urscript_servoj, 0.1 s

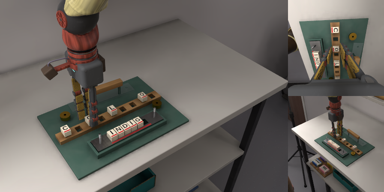R joints -14 29 29 84 0 39 98, 629 147 51, 0 0 -100, 100 9 0, 31. Torso joints 254. Camera 69 340 597, 65 -42 -64, -52 -86 3
servoj([-0.2374, 0.4998, 0.5015, 1.4599, 0.0047, 0.6750, 1.7134])
rq_move(196)
set_torso([0.254])

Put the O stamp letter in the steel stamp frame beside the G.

servoj([-0.2387, 0.4938, 0.5051, 1.4663, 0.0038, 0.6638, 1.7154])
rq_move(215)
